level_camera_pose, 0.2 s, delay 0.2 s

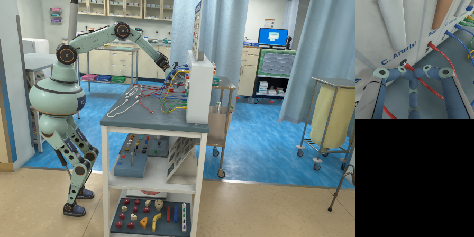R 39 389 1817, 58 55 -60, -81 37 -45, 2, tips 0 -8 130, 9 3 134, -9 2 134. Base. Camera 1336, 2 33 94, 100 -7 0
R510597704558555440419537455002t500500500i500500500m500500500 B500500500

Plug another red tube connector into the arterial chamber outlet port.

R510600704556556439417536457000t500503499i488496491m512496491
